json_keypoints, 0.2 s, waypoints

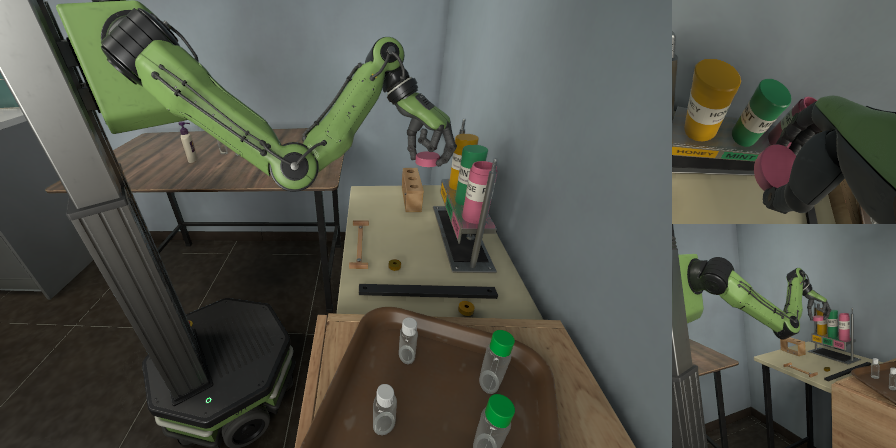R 544 -432 999, 0 1 -100, 44 -90 -1, 45, tips 16 16 124, 24 77 125, 6 76 125, -10 43 56. Base. Camera 14 -936 1292, 41 73 -55, 85 -52 -6
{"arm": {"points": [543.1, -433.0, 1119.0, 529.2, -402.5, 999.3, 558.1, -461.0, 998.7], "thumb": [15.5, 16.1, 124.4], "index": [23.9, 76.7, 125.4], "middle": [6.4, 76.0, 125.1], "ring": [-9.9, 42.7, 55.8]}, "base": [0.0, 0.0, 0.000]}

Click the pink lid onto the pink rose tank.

{"arm": {"points": [562.2, -515.5, 1159.0, 554.0, -490.7, 1039.1, 572.8, -537.8, 1038.9], "thumb": [17.9, 36.3, 121.3], "index": [22.6, 66.4, 123.6], "middle": [6.3, 66.7, 122.6]}, "base": [0.0, 0.0, 0.001]}
